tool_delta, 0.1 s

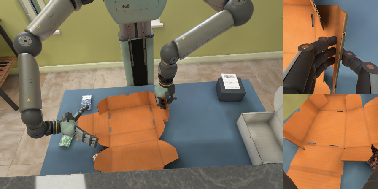R -269 768 473, 87 37 32, 34 -1 -94, 126, tips 0 -102 125, 23 102 129, 0 102 129, -23 103 129. L 62 763 572, -5 100 0, 99 5 13, 0, tips 0 20 142, 23 4 145, 0 4 145, -23 5 144. Base. Camera 858, -4 77 64, 100 6 0

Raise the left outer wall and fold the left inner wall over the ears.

R501498492500500500500t500499500i500500500m500501500r500500500 L505519500500500500500t500484493i500506497m500507496r500506497 B500500500
